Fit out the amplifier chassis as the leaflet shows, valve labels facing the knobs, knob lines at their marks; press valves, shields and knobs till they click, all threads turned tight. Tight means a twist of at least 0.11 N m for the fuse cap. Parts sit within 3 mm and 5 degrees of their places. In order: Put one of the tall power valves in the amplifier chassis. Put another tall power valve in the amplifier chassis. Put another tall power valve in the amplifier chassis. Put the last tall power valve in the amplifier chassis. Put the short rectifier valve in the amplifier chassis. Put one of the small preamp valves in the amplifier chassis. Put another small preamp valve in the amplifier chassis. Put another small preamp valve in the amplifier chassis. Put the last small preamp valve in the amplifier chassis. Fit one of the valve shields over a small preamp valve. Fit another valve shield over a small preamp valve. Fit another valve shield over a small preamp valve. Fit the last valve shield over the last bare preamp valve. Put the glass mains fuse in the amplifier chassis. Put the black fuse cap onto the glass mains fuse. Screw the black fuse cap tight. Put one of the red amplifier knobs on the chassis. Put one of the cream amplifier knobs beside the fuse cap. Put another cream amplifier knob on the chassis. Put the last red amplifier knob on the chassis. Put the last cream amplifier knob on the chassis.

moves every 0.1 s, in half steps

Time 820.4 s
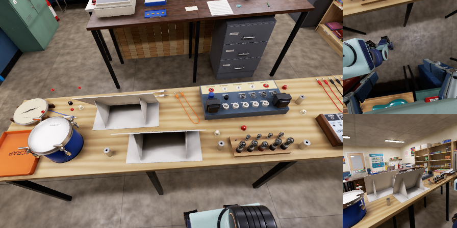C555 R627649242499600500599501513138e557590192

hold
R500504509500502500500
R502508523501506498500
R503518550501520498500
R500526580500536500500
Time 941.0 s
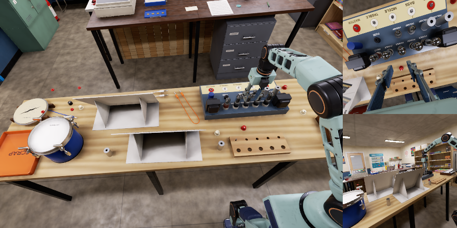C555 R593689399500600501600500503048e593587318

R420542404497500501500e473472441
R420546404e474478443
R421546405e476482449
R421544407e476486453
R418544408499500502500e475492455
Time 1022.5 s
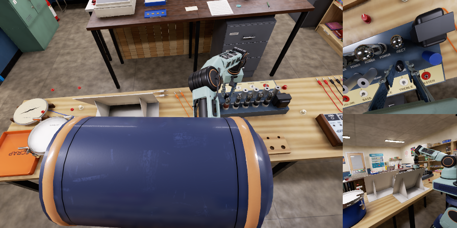C555 R573712430500600500400500493036e523615363

R497500501498390499500
R499500502500390500500
R500500500500390500500
R500500500498388499500
R498498499498388499500
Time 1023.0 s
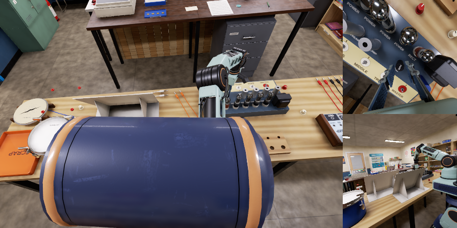C555 R573712430500600500455500411036e529611360

R498500499498388499500e517490493
R498500499498388499500
R498500499497388501500
R501498498497390501500
R501500498498388499500
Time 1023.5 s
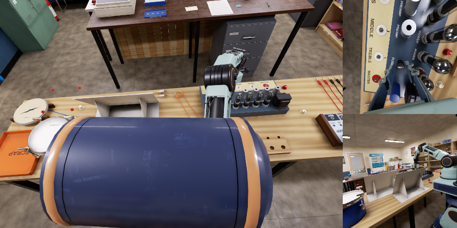C555 R572712430500600499555499416036e535608358

R501500498500388500500
R501500498498388499500
R501500498498388499500
R501500498498390499500
R503500499497392501500
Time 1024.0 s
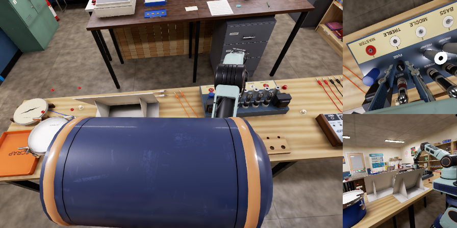C555 R572712429501600500600499506036e542605355

R503500499497390501500
R503500499498388499500
R502500501500388500500
R500500500500388500500
R503502499498388499500
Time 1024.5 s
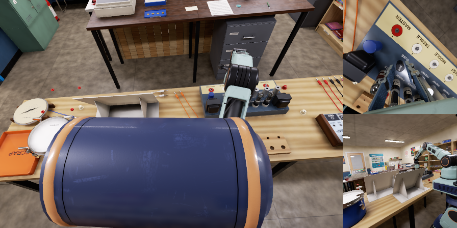C555 R573712429500600500544500590036e550605353

R502500501498390499500e520504496
R502500501498390499500
R499500502498388499500
R500500500498388499500
R502500501498390499500
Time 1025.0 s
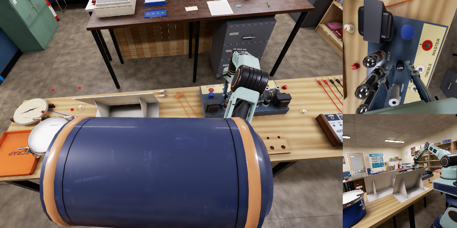C555 R573712429501600499445501583036e556606351

R501500503500394500500
R499500502499412502500
R500500500500436500480
R500500500500466500500
hold
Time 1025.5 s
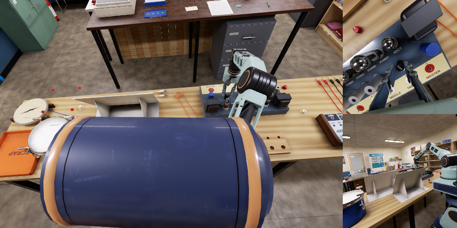C555 R573712430500600500404500528025e561608350

hold
hold
hold
hold
hold
R503500499500524500500
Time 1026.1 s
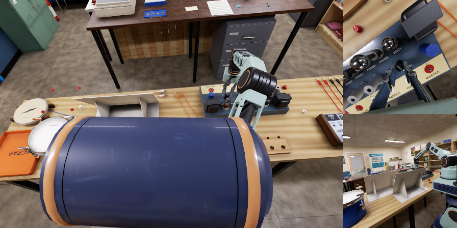C555 R573712430500600500404500528024e561608350

R503500499500552500500
R501500498500582500500
R501500498502606501500
R501500498502616501500
R501500498502618501500
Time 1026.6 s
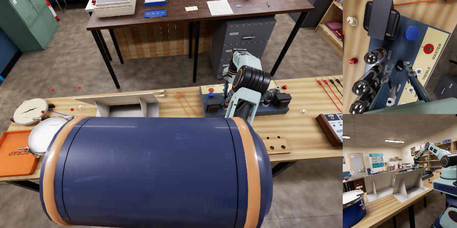C555 R573712429500600500452500588024e556606351

R499500497502618501500
R499500497502618501500
R497500496502618501500
R496500498502618501500
R496500498502618501500
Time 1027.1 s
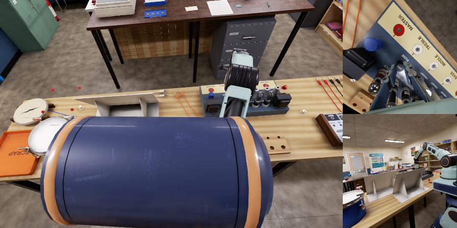C555 R573712429500600500558500582024e549605353

R496500498502616501500
R496500500502618501500
R496500500503618499500
R496500500503616499500
R495500502502616501500e463506513
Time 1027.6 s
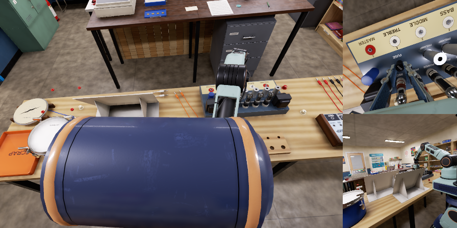C555 R573712429500600500599500487024e541606355

R495500502500618500500
R495500502501616498500
R496500503502618501500
R496500503502618501500
R496500503503616499500
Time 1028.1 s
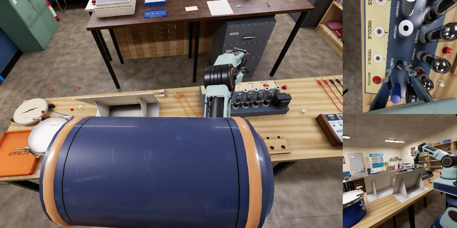C555 R573712429500600499532499405024e533609359

R496500503503616499500
R498502504502618501500
R498502504502618501500
R499502502503618499500
R499502502503616499500
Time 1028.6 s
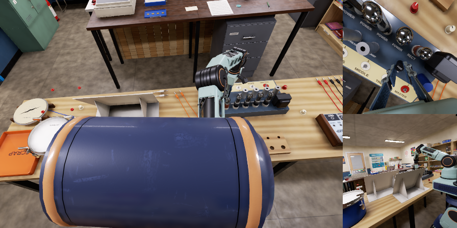C555 R573712430500600499430499429024e527613361

R499502502503616499500
R500502500503612499500
R498502499503592499500
R498502499503568499500e478512505
R498502499501536498500
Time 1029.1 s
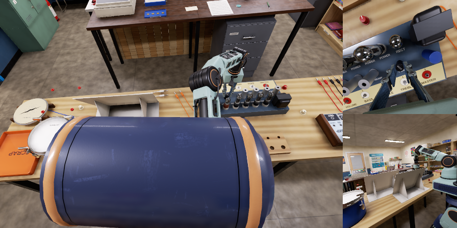C555 R573712430499600500401499512024e522616363

hold
hold
R498502499500512500500
R498502499500522500500
R498502499500526500500
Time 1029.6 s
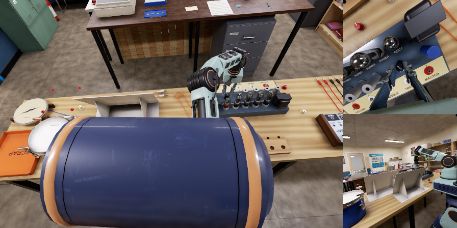C555 R573712430500600500403500525024e521617363

R498502499500524500500
R498502499500514500500
hold
R498502499498502499500
hold
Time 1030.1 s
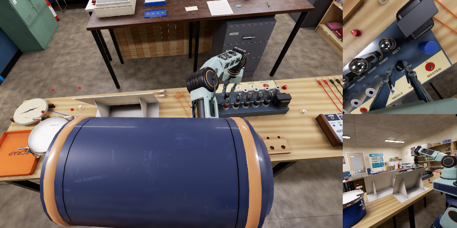C555 R573712430500600500407500536024e520617364

hold
R498502499500508500500
R498502499500516500500
R498502499500514500500
hold
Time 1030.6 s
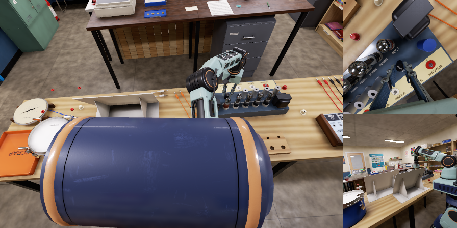C555 R573712430500600500410500544024e520618364

hold
R498502499500500500516
hold
hold
R500502500
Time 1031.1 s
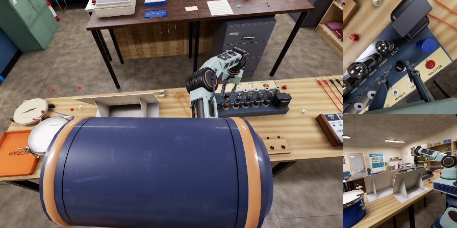C555 R573712430500600500410500544040e520618364

hold
hold
R500484500
R501466498500496500500
R496448494500478500500
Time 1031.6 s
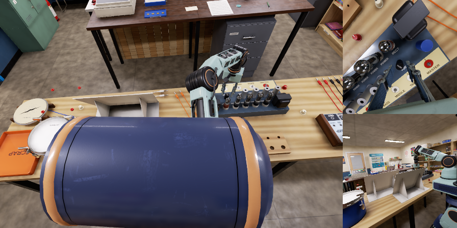C555 R573708429500600500409500541040e520616363

R491438487498456499500
R489438477498436499500
R486444469498422499500
R487450463498418499500
R487456458497418501503
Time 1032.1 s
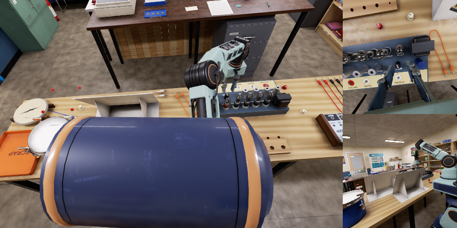C555 R569693422501600500403501476040e518602354

R491464449497420501503
R493472441497420501500
R497482432498416499500
R503494428498416499500
R509508429497418501500
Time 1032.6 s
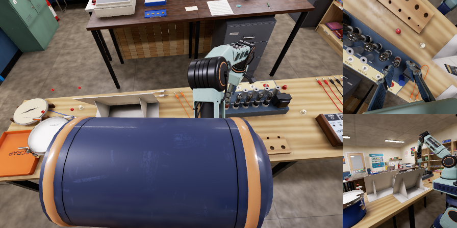C555 R568688404500600501447501415043e520586339

R519520433497418501500
R527534444498418499500
R532542451498418499500
R538548458496416498500
R541552466498418499500
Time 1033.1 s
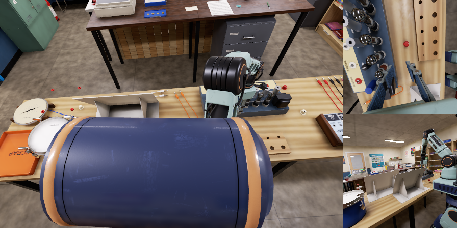C555 R577698390500600500522500403043e529580333

R541556471498418499500e539510512
R542556472498418499500
R541556475498416499500
R540556477498418499500
R538554481500416500500
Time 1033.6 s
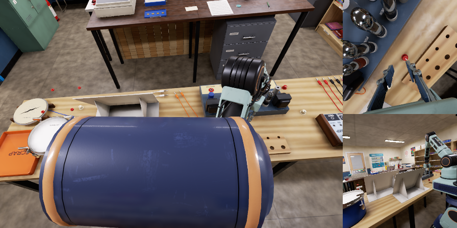C555 R587714383500600499584499446043e541584336

R533550482500420500500
R527540484500432500500
R517530488500446500500
R510514494501470498500
hold
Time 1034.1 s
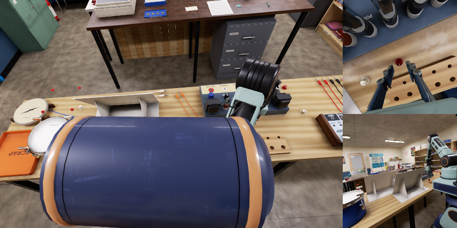C555 R593722380500600500600500491043e552588336

hold
R497500501500500500500
hold
R500500500
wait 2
R500518500
R499534502
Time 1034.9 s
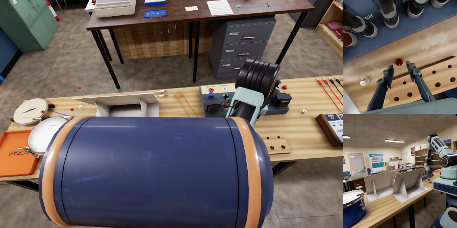C555 R592723380500600500600500491043e552588336

R498540504
R499536502
R502522501500500500500
hold
hold
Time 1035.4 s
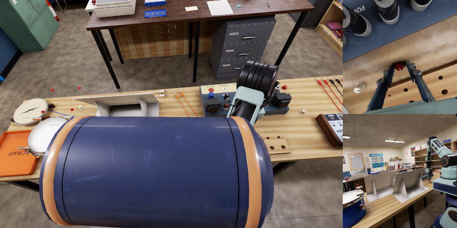C555 R592730381500600500600500491043e554592340

R500498500500500500471
R500500500
hold
hold
hold
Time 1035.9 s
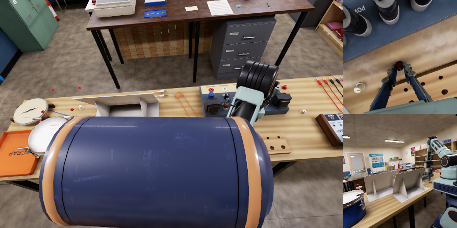C555 R592730381500600500600500491022e554592340

hold
hold
R500500500500500500490
hold
hold
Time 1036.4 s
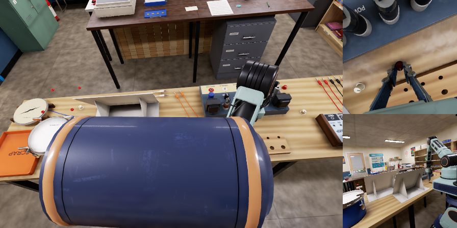C555 R592730381500600500600500491021e554592340

hold
hold
R500484500
R497466501
R488438507
R477418516
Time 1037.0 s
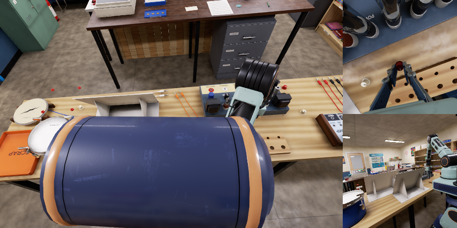C555 R591720382500600500600500491021e552588337

R464408525500498500500
R456412532
R450418540497498501500
R446424547497496501500
R442434556
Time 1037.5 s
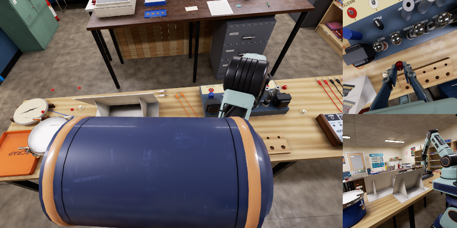C555 R578698392500600499600499494021e541580330

R439440566502496501500
R441456576
R446472585500496500500
R452494595500496500500
R458512597502496501500
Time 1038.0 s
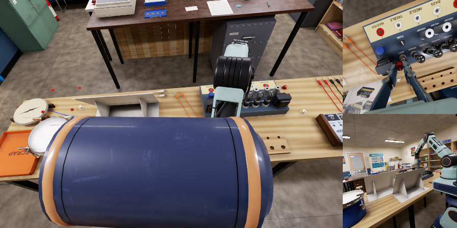C555 R564690415501600499600499497021e535584338

R468528595502496501500
R472540595502494501500
R474550592502494501500
R475556585
R475560579503496499500
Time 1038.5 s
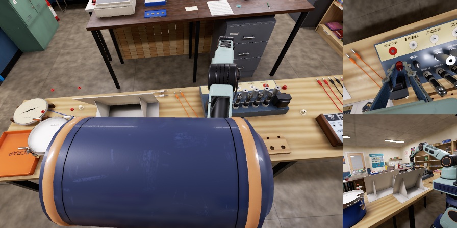C555 R556702439500600498600500502021e535605357

R475562570503496499500
R476550551
R482532529
R491512514
R498504504502498501500
